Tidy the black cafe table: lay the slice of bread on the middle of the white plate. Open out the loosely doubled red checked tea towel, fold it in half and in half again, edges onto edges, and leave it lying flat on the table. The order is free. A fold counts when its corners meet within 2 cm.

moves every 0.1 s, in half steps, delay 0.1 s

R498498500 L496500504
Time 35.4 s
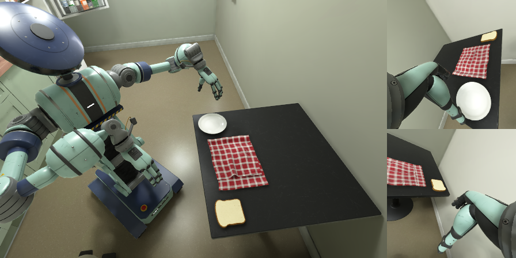C548 R448662340500600501579500438096t515488623i521606624m504606625r487607622e367616297 L512654446500600500421500562096t515512623i521394624m504394625r487393622e458652522

R498498502 Lm500502500
Li498500500m500519499r500511501
Li496500500m500544485r500542494
Li495500500m501555462r502563467
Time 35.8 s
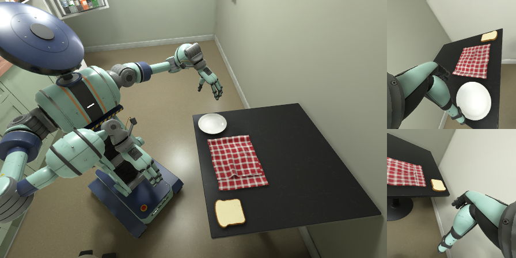C548 R448662340500600501579501438096t515488623i521606624m504606625r487607622e367616297 L512654446500600500422500562096t515512623i520394624m504406625r487401622e458652522

Lm502541456r503551448
Li498500500m502517469r503523456
hold
Lm500501494r500500492
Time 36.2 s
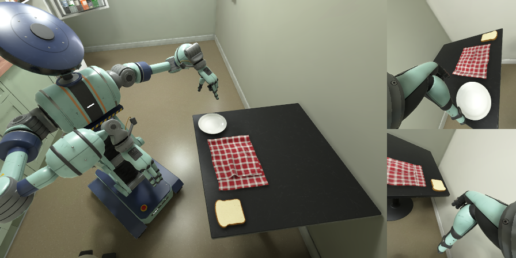C548 R448662340500600501579501438096t515488623i521606624m504606625r487607622e367616297 L512654446500600500422500562071t515512623i516395624m506456580r490460572e458652522

Lm500500496r500499496
Rm500498500
Ri498500500m500481499r500489501
Ri496500500m500456485r500458494
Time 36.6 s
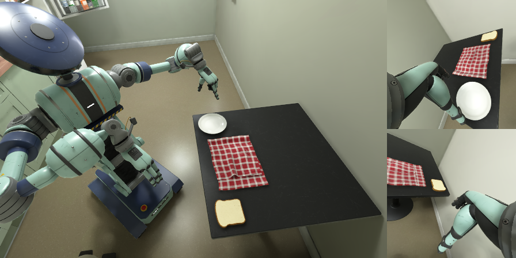C548 R448662340500600501579501438096t515488623i521606624m504605625r487606622e367616297 L512654446500600500422500562072t515512623i515394624m506456575r490459566e458652522

Ri495500500m502445462r502437467
Rm502459456r503450447
Ri498500500m502483469r502478458
Rr501496480
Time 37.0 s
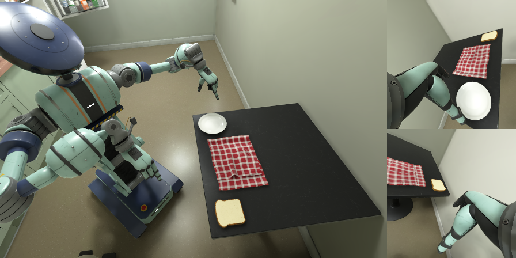C548 R448662340500600501579501438072t515488623i516604624m506545585r490540580e367616297 L512654446500600500422500562072t515512623i515394624m506456575r490459566e458652522

Rm500499494r500499493
Rm500500496r500500494
Rm500500497r500501496
L496502500498500500500
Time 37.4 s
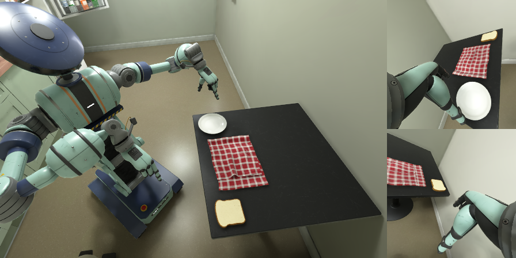C548 R448662340500600501579501438072t515488623i515605624m506544575r490540567e367616297 L512654446500600500422500562072t515512623i515394624m506456575r490459566e458652522

L500506498
L504510496496500502500e510488495
L507514493494498505500e513492489
L511520489493498507500e514498484
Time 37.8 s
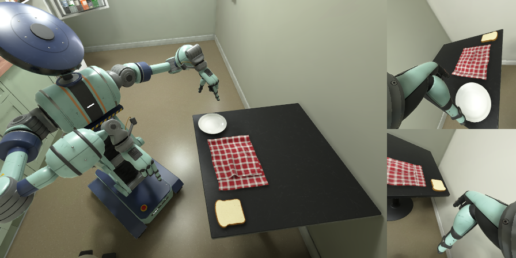C548 R448662340500600501579501438072t515488623i515605624m506544575r490540566e367616297 L513655444499600498421500562072t515512623i515394624m506456575r490459566e458653521

L514524484493498507500e516500482
L516528478493498507500e518502480
L517532474491498509500e520502478
L519534470491498509500e523510469
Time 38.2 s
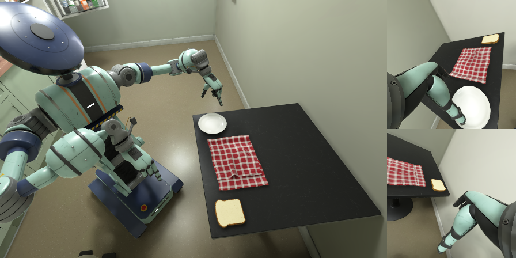C548 R448662340500600501579501438072t515488623i515605624m506544575r490540566e367616297 L517661440493600493420498560072t515512623i515394624m506456575r490459566e460655518

L520538464491498509500e526514463
L521538456491498509500e530514457
L521540450491498507500e531518450
L520540444493500507500e532522442
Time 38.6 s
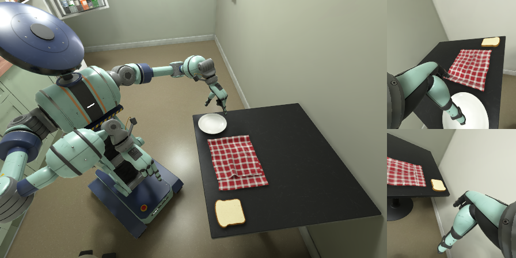C548 R448662340500600501579500438072t515488623i515605624m506544575r490540566e367616297 L522669430486598487419496559072t515512623i515394624m506456575r490459566e463656514

L518542438493500507500e533524436
L517540434495500507500e535520432
L515540430496502504500e535516430
L515536430498502502500e535510428
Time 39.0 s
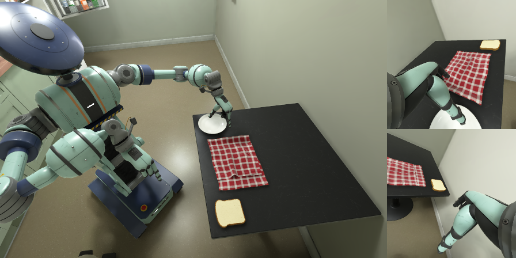C548 R448662340500600501579501438072t515488623i515605624m506544575r490540566e367616297 L527678416480597483420494559072t515512623i515394624m506456575r490459566e469659505

L513534430500502500500e534504426
L513530430502502498500e532500426
L511526432504502498500e530494426
L511522436506502495500e528488427
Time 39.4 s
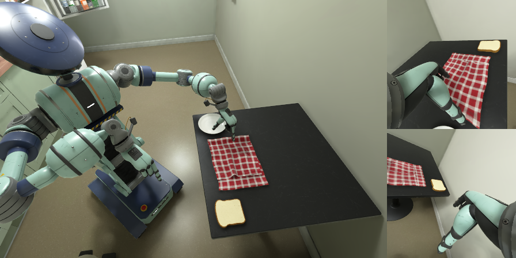C548 R448662340500600501579500438072t515488623i515605624m506544575r490540566e367616297 L530685401480597485421493561072t515512623i515394624m506456575r490459566e475658493

L514516442505502493500e527484429
L515512448505502491500e523482433
L513510454507502489500e521480435
L516504460507502489500e518478438
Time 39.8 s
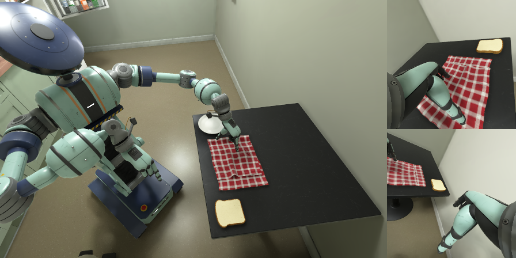C548 R448662340500600501579501438072t515488623i515605624m506544575r490540566e367616297 L534689389484598490421494561072t515512623i515394624m506456575r490459566e480654482

L517500466507502489500e516478440
L517496470507502489500e512478444
L516496476507500489500e510480447
L514492482505500489500e509480453
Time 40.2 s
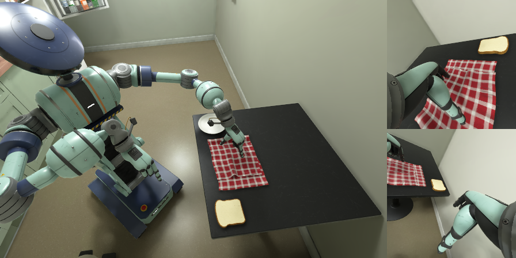C548 R448662340500600501579501438072t515488623i515605624m506544575r490540566e367616297 L539690382492600496422496562072t515512623i515394624m506456575r490459566e483648474

L513492487505500489500e506484459
L511492491503500492500e504488463
L509494493503500494500e504492461
L506494497502500496500e503498468
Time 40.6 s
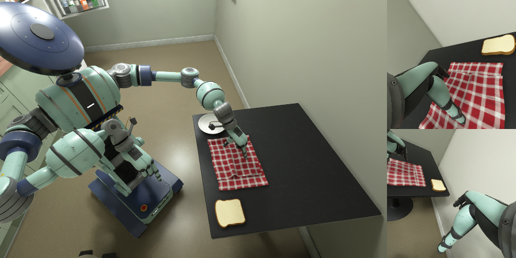C548 R448662340500600501579501438072t515488623i515605624m506544575r490540566e367616297 L543688379498600499421499562072t515512623i515394624m506456575r490459566e484643470

Le503500472
L498498502
hold
hold
hold
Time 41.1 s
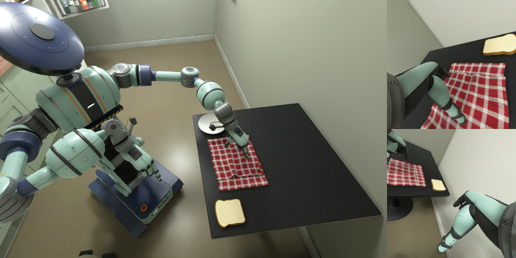C548 R448662340500600501579501438072t515488623i515605624m506544575r490540566e367616297 L543688379500600500422500562072t515512623i515394624m506456575r490459566e484642469

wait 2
L494496503
hold
L496496502
hold
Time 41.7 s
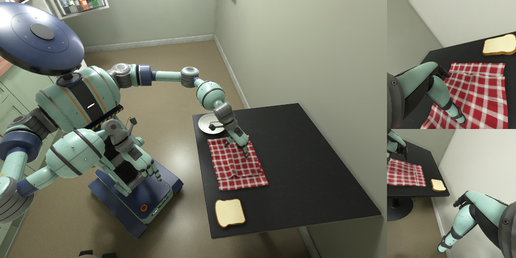C548 R448662340500600501579501438072t515488623i515605624m506544575r490540566e367616297 L543688379500600500422500562072t515512623i515394624m506456575r490459566e484642469

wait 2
R496500502
R497502506502500502500
R495506509506500503500
R495508513510500503500
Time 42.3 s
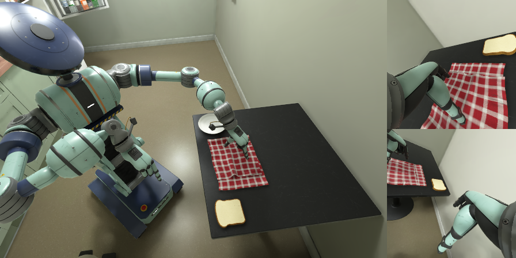C548 R448663341499600502579502438072t515488623i515605624m506544575r490540566e368616297 L543688379500600500422500562072t515512623i515394624m506456575r490459566e484642469

R494512517515500505500
R492514523519498506500
R489516527521498508500e502518498
R487518530525500509500e502520498
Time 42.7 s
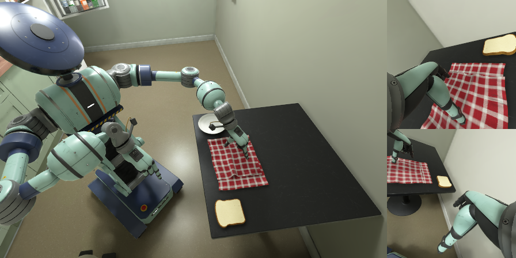C548 R446666345495599514579512440072t515488623i515606624m506544575r490540566e367619297 L543688379500600500422500562072t515512623i515394624m506456575r490459566e484642469

R488516535527500509500e502522498
R488516539531500511500e502526498 L496498502
R486514542535500512500e502532498
R487510546539500512500e500534496
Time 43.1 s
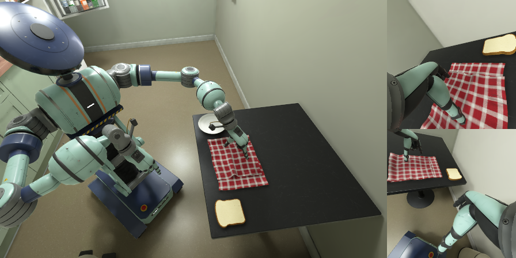C548 R444670353487593534577531444072t515488623i515606624m506544575r490540566e367622296 L543688379500600500422500562072t515512623i515394624m506456575r490459566e484642469

R485506550543502512500e498534496
R485500552546504513500e500536498
R487494552548506515500e500540496
R490484553552508515500e498536498
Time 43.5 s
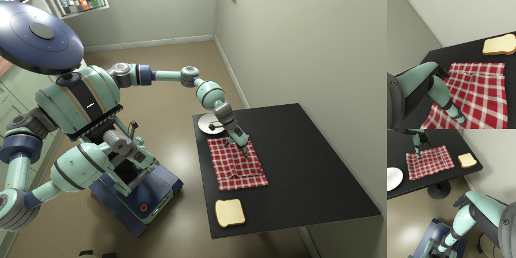C548 R441670364480575562572555457072t515488623i515606624m506544575r490540566e366628295 L543687379500600500422500562072t515512623i515394624m506456575r490459566e484641469

R491480551556508514500e496542498
R497468547558510514500e498542500
R500462540560514514500e496540500
R506454534562516516500e494546501
